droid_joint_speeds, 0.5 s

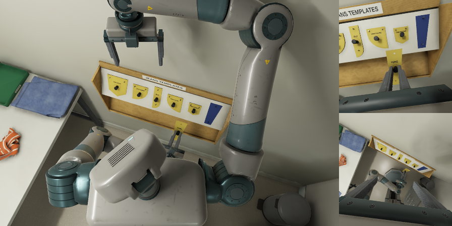R joints 130 11 -85 94 -50 98 -93, 441 38 1500, 0 0 -100, 0 -100 0, 128. L joints 36 8 -114 119 -32 -102 -89, 375 -102 942, 83 -29 -48, -32 -95 0, 17. Torso joints 901. Camera -15 -57 2142, 39 0 -92, -1 -100 0

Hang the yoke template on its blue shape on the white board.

[0.00, 0.00, 0.00, 0.00, 0.00, 0.00, 0.00, 0.00, -0.13, -0.47, 0.38, -0.23, 0.07, -0.06, -0.43, 1.00, 0.000]
